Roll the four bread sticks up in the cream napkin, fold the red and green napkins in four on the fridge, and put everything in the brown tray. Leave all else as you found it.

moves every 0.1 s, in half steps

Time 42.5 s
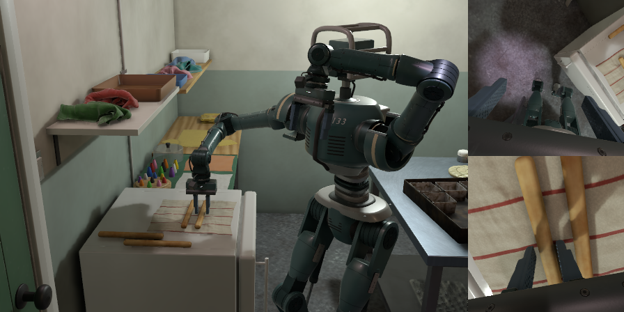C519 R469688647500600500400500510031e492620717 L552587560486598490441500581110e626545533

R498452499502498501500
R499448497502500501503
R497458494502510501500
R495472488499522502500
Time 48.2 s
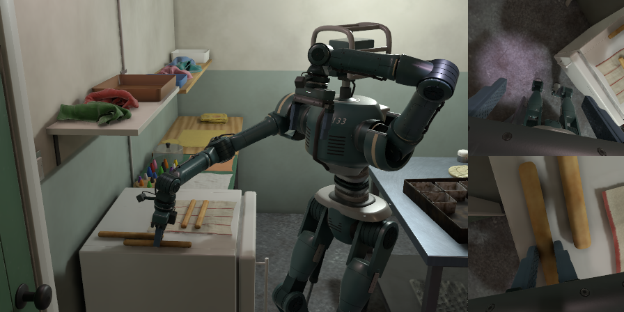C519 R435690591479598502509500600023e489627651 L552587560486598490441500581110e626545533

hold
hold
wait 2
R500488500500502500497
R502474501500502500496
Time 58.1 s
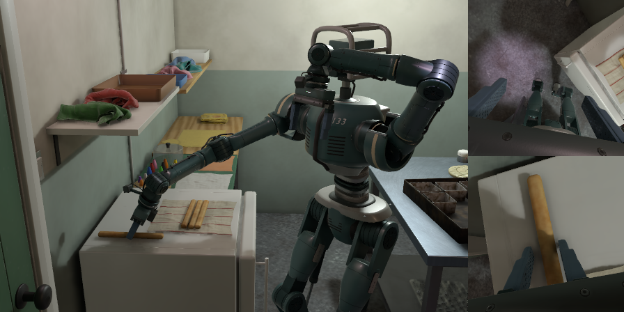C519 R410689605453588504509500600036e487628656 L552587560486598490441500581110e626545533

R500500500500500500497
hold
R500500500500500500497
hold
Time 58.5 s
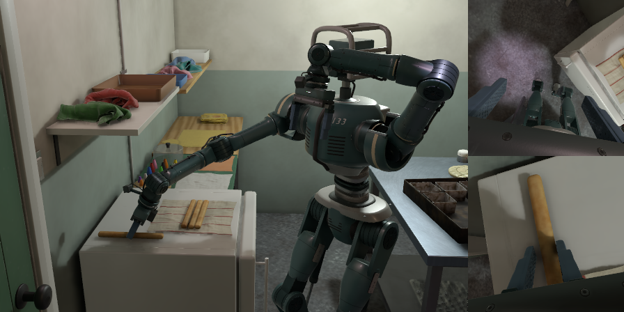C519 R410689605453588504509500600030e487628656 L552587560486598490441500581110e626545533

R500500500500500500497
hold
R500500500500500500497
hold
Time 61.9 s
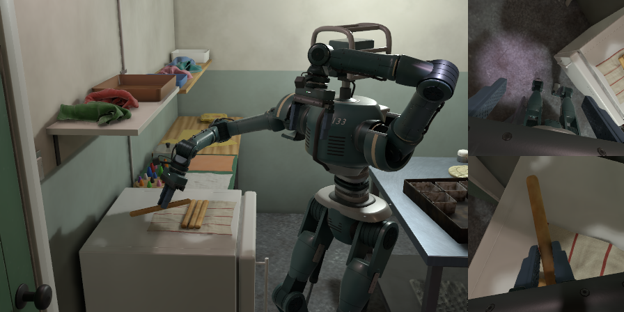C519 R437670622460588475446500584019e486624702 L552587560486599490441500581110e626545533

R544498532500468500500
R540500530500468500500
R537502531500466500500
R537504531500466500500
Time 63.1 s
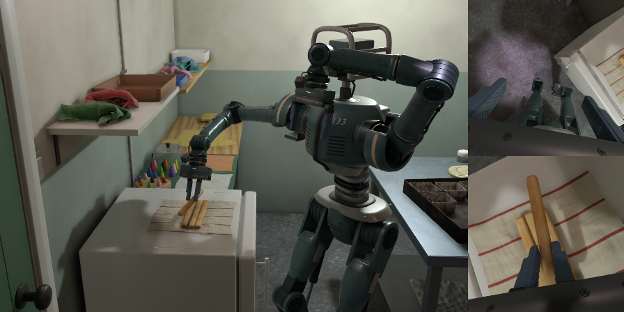C519 R461674642487588455404500526019e501611731 L552587560486598490441500581110e626545533

R532518533500468500500
R526514527500474500500
R518510517500482500500
R509506508
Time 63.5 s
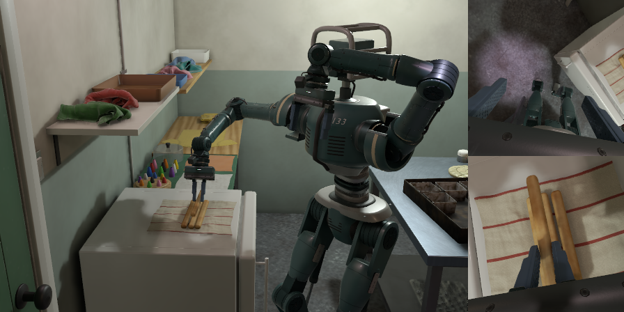C519 R466677647495588453400500510019e504608735 L552587560486598490441500581110e626545533

R502502504
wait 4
R500500500
hold
hold
R501506503
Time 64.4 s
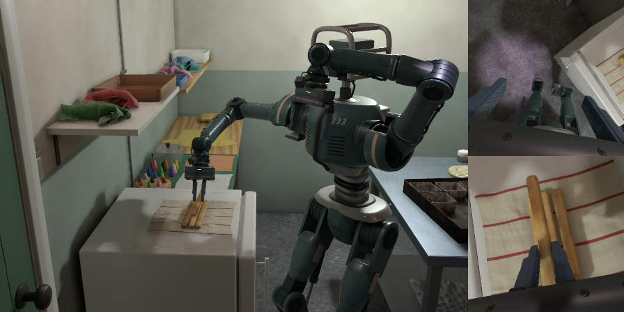C519 R466677647495588453400500510019e504608735 L552587560486598490441500581110e626545533

R501510503501498498500
R500514500
R501516498
R500518500
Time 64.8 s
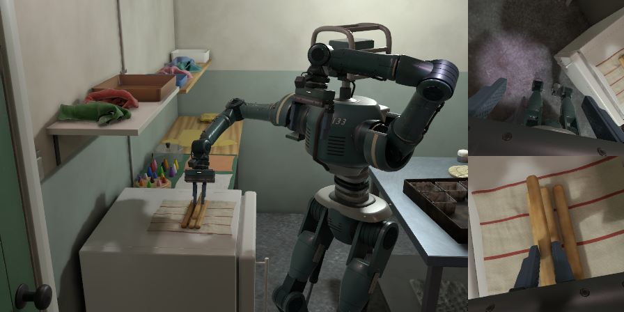C519 R466680647496588454400500509019e504609734 L552587560486598490441500581110e626545533

R500518500
R501516498
R503510499
R500504500
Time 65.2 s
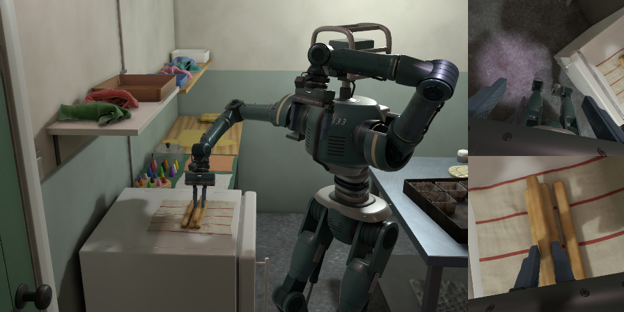C519 R466683647496588453400500509019e503610734 L552587560486598490441500581110e626545533

hold
hold
R500500500
R500500500500500500513
hold
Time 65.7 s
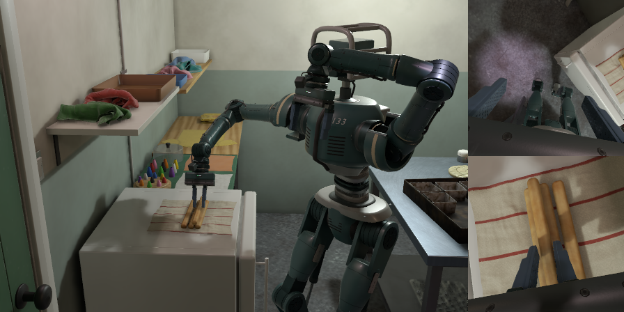C519 R466683647496588453400500509027e503610734 L552587560486598490441500581110e626545533

hold
hold
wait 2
R500492504
R501484510502500501503
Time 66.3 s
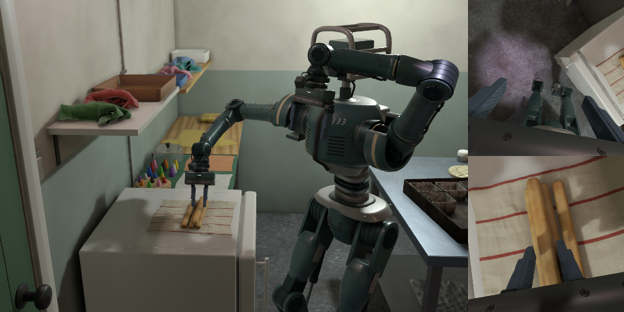C519 R466682648496588454400500509032e504609734 L552587560486598490441500581110e626545533

R502474513504500500500
R504466514
R503462515506496501500
R504462516511490502505
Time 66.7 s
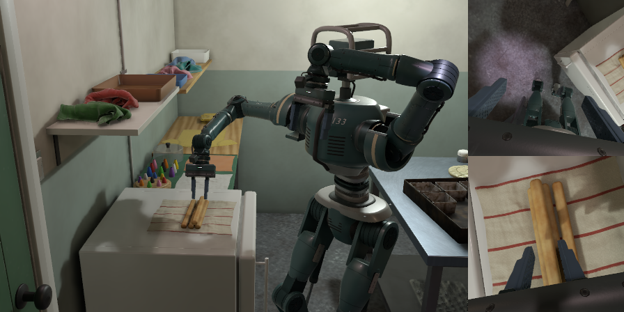C519 R467675651496590457400499507039e505606736 L552587560486598490441500581110e626545533

R508460518513484501500
R510460518515478502500
R516460516517474503500
R521458515517474503505
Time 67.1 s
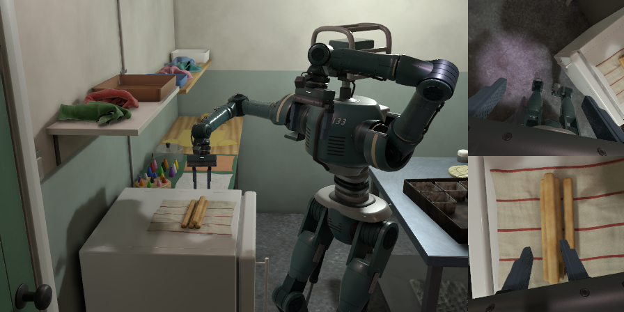C519 R470666655501595468401498490044e506604736 L552587560486598490441500581110e626545533

R526458515517476503500
R529456514517476503503
R531456514517476503500
R532456512518476501500
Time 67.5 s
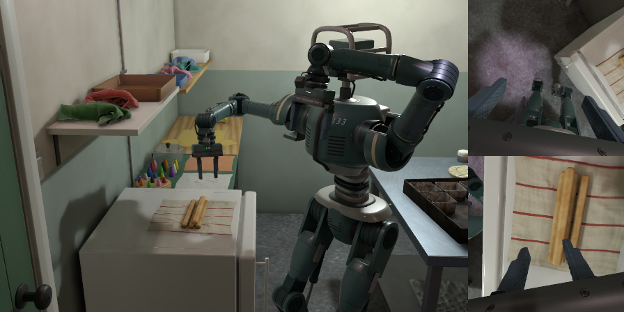C519 R476656658504598480404498472048e506603736 L552587560486598490441500581110e626545533

R526464511515480502500
R518476508511488502500
R511488504504494500500
hold
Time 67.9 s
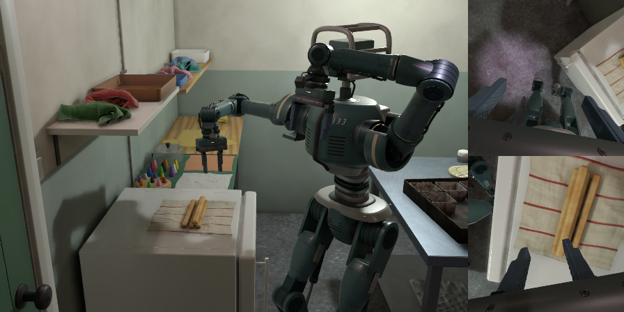C519 R480652659505599487407500464048e505604735 L552587560486598490441500581110e626545533

R500500500
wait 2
R499500497
R500500496500498500500 B500500498
R499500495 B500500496
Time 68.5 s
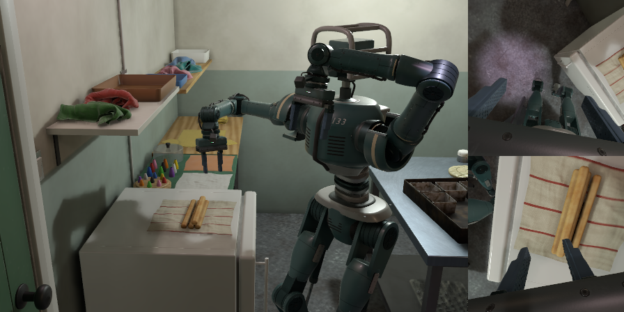C519 R480652659505599487407500464048e504604735 L552587560486598490441500581110e626545533

R498500492500498500500 B500500495
R497500489500498500500 B500500495
R498500487500498500500 B500500493
R499500486500496500500 B500500491
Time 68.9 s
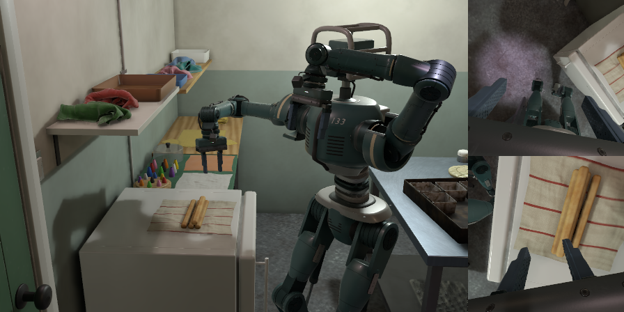C519 R480652659505599487407500464048e504606735 L550587561486598490443500582110e624545532

R498500483500496500500 B500500490
R497500482500496500500 B500500489
R496500479500496500500e485506486 B500500488
R497500477500494500500 B500500487
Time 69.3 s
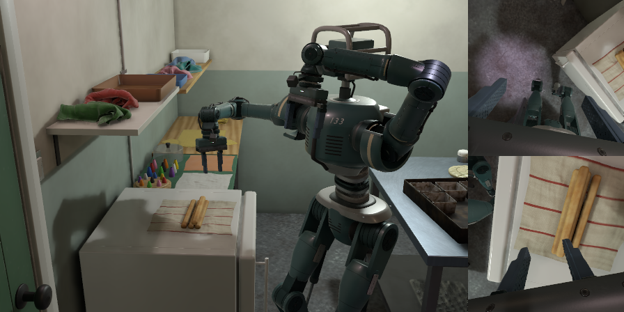C519 R480652659505599487407500464048e504608735 L547587563486598490446500584110e621545532

R496500475500494500500 B500500486
R496500475500494500500 B500500485
R496500472500494500500 B501500483
R497500470500492500500 B501500482
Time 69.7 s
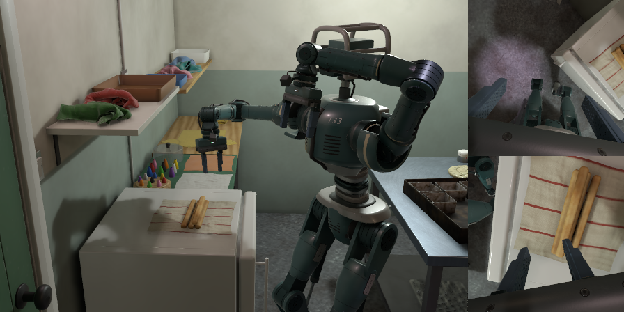C519 R480652659505599487407500464048e504611734 L544587565485598491450500587110e616545531

R495500469500492500500 B500500482
R496500467500492500500 B500500481
R497500466500492500500 B500500480
R495500465499492502500 B500500479
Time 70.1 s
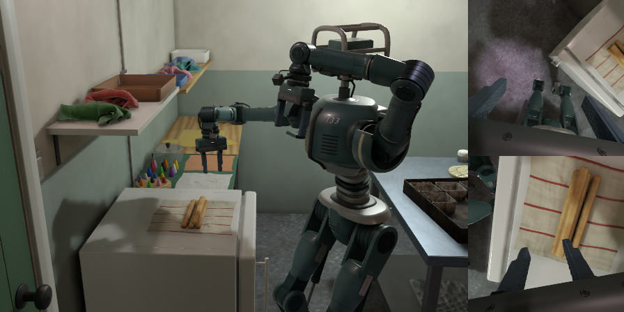C519 R480652658505599487407500464048e504614733 L539587569485598492455500589110e609545530

R495500465499492502500 B500500478
R496500463500492500500 B500500478
R495500460500490500500 B500500477
R495500460500490500500 B500500477
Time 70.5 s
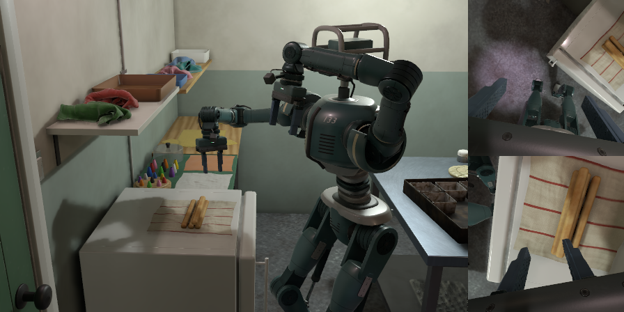C519 R480652658505599487407500464048e505616732 L535587573484598493461500592110e602545530

R495500460500490500500 B501500476
R494500459500490500500 B501500476
R492500458500490500500 B500500475
R495500458500490500500 B500500475
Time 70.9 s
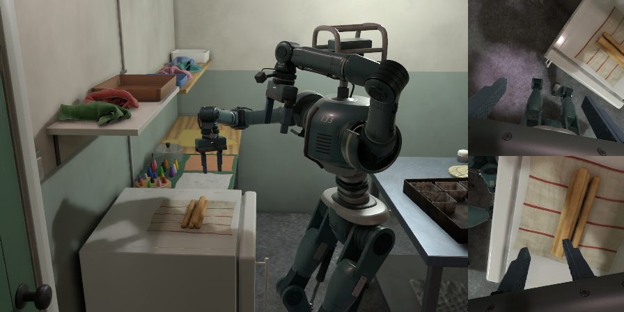C519 R480652658505599487407500463048e506618731 L530587578484599494468500595110e594545530

R496498459500490500500 B500500475
R495498458500490500500 B500500475
R495500458499490502500 B500500475
R496500459499492502500 B501500475
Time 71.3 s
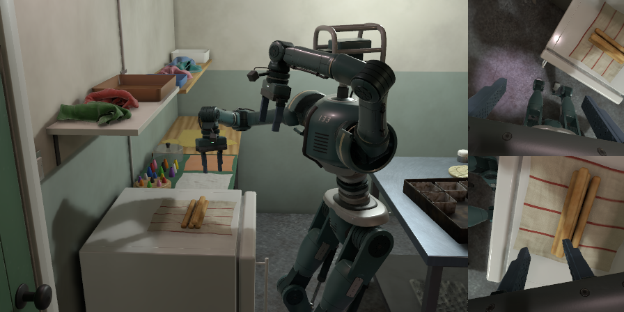C519 R480652658505599487407500463048e508619729 L526587584483598495475500597110e586545531

R495500458500490500500 B501500475
R494500459500490500500 B500500476
R495500458500490500500 B500500475
R495500460500490500500 B500500476
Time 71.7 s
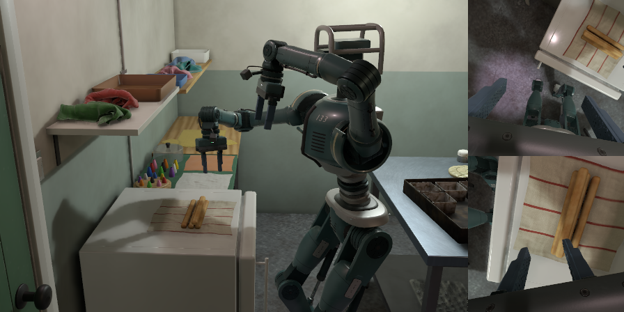C519 R480652658505599487407500464048e511620728 L522587589483598497483500598110e577545532

R495500460500490500500 B500500476
R495500460500492500500 B500500477
R494500462500492500500 B500500477
R496500463499490502500 B500500478
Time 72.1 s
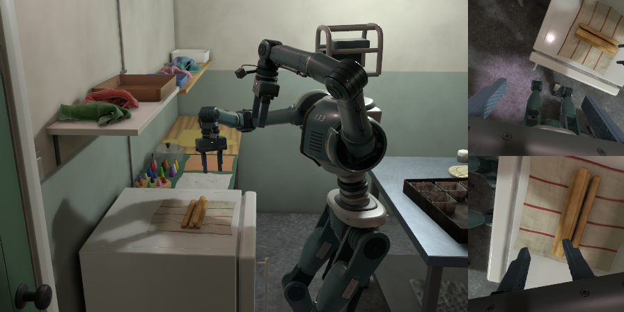C519 R480652659505599487407500464048e513620727 L518587595483598498490500599110e570545534

R496500463499490502500 B500500478
R495500465500492500500 B501500479
R494500466500494500500 B501500480
R496500467500492500500 B500500481
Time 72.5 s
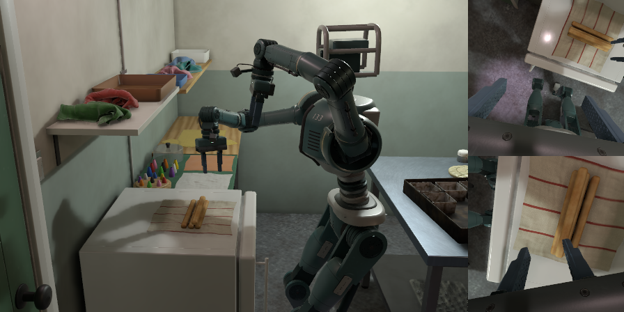C519 R480652658505599487407500464048e515620725 L515587600483599499496500600110e563545536

R498500468500492500500 B500500481
R498498471500494500500 B500500483
R496500472500494500500 B500500484
R495500474500494500500 B500500485
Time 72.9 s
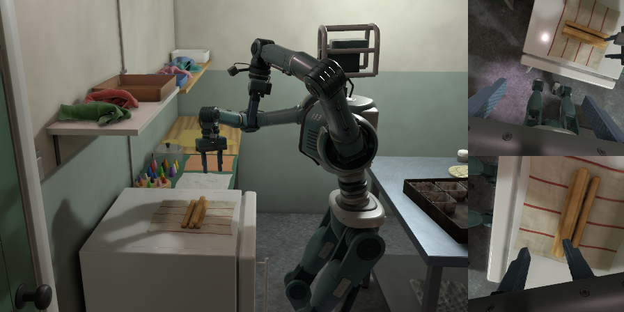C519 R480652658505599487407500464048e517619724 L513587604483598500501500600110e558545538

R497500477500494500500 B500500486
R499500478500494500500 B500500487
R498500480500496500500 B500500488
R497500482499496502500e494492490 B500500489
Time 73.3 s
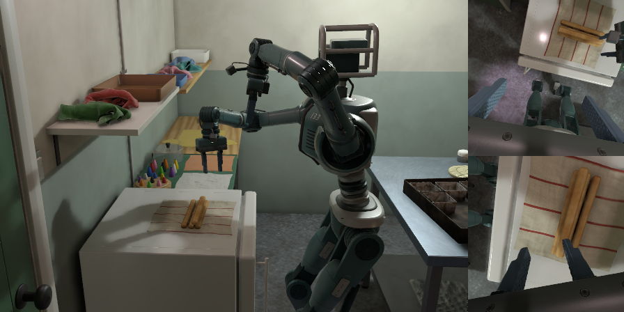C519 R480652658505599487407500464048e519619723 L512587608483598501505500600110e554545540

R497500485499496502500 B500500490
R498500487500496500500 B500500492
R498500487 B500500493
R499500490500498500500 B500500494
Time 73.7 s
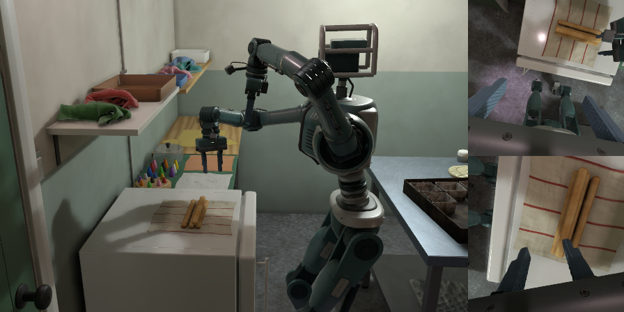C519 R480652658505599487407500464048e520618723 L511587610483598501507500600110e551545541

R500500493 B500500496
B500500497
R499500497
hold
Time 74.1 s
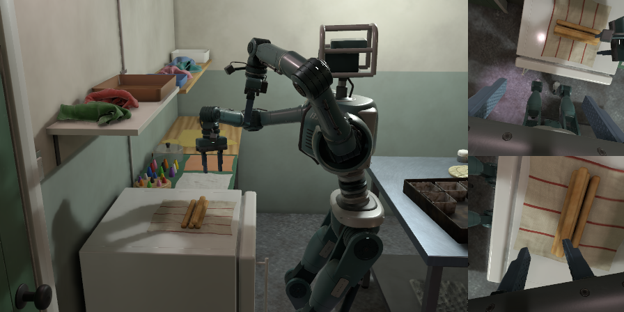C519 R480652659505599487407500464048e521618723 L511587611483598501508500600110e550545541

hold
hold
R509512505504506500500
R519526511508514502497
R529544514511520502500
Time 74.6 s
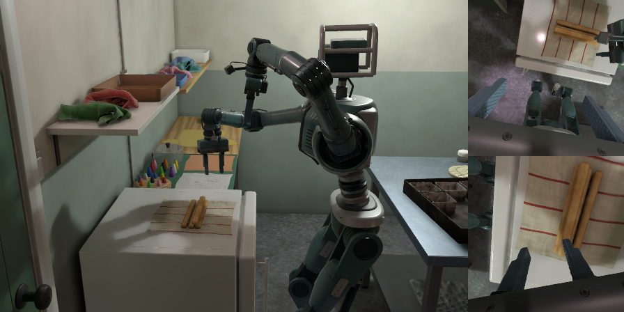C519 R482655660503599490405500469048e521619724 L511587610483598501508500600110e550545541

R534556517512526503500
R533564515514528504497
R531566511512528503500
R530572508507530500500
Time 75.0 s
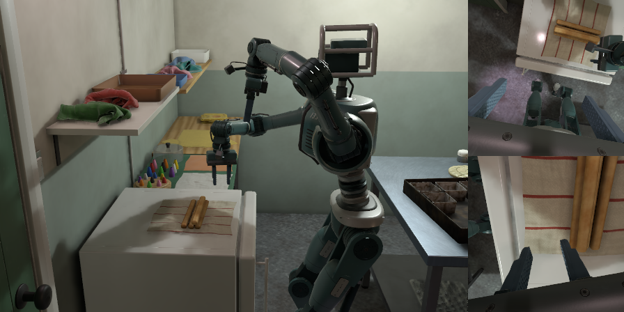C519 R489668663500600499401500488042e524626727 L511587611483598501508500600110e550545541

R525574508501530498497
R519562504500524500500
R511544502500518500500
R505522499
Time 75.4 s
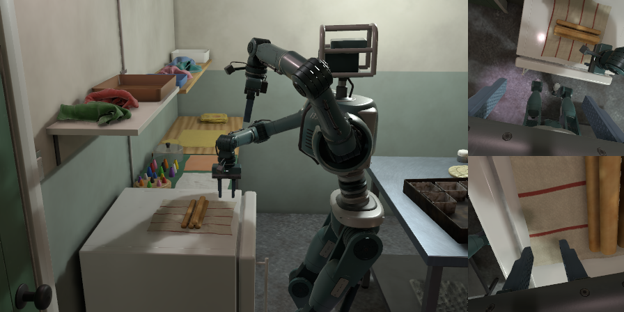C519 R493681664500600500400500507039e528633729 L511587611483598501508500600110e550545541

hold
R500500500
R500500500500500500503
hold
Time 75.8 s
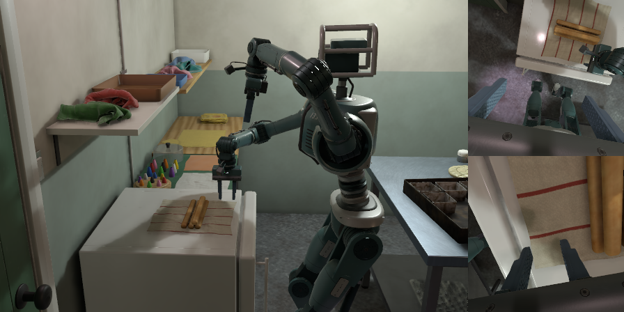C519 R493682664500600500400500508042e528633729 L511587611483598501508500600110e550545541

L501500503501500498500
R500500500500500500497 L504502509505498499500
L505506519512498495500
L509508528517496491500
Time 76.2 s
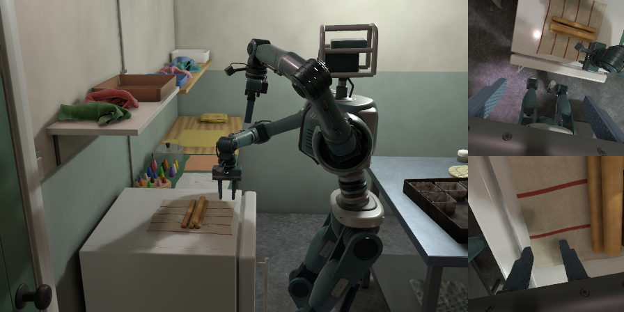C519 R493682664500600500400500508039e528633729 L512588613485599507507494600110e549545541

L512510539522494490500
L516508551527490486500e492506498
L521506559533488480500e491508499
R500500500500500500503 L523500567538486478500e487512495
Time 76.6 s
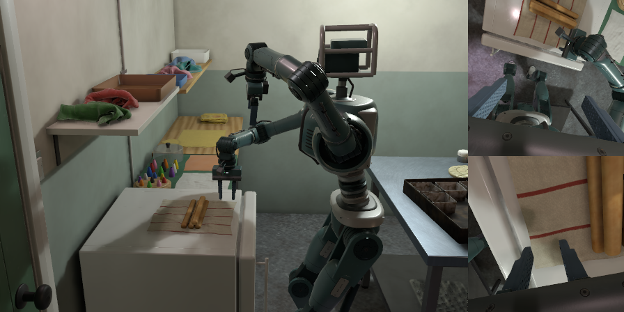C519 R493682664500600500400500508039e528633729 L516589625496596527497473596110e547547541

L525494572544482472500e483516493
R500500500500500500497 L527486576545478466500
L527476581549474459500
L522464580550470455500
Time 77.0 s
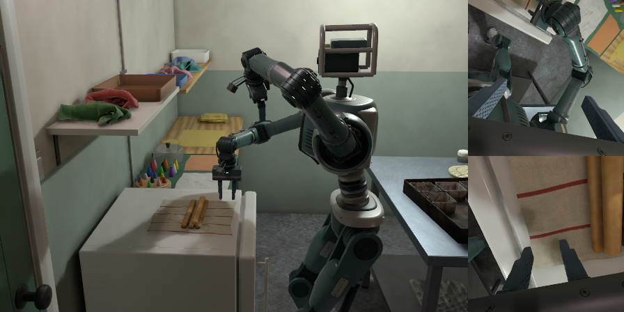C519 R493682664500600500400500508039e529633729 L522585642512580559470446579110e543551540

L516450579552464447500e482522492
L506440573553460441500e484524491
L494430566553458434500e480530491
R500500500500500500503 L477424556552456426500e478532490
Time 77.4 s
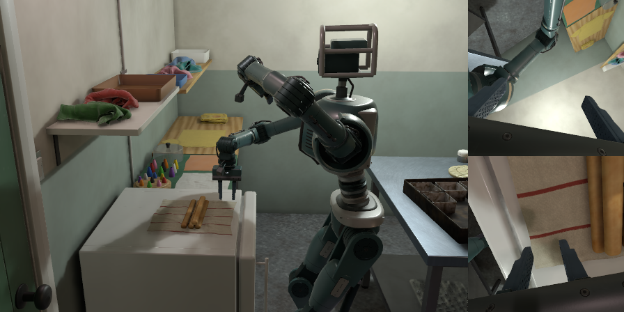C519 R493682664500600500400500508039e529633729 L522572657518544588426447541110e539556538

L457424542551452421500
R500500500500500500497 L437430528548450414500
L418440512546450409500
L400458497545448403500
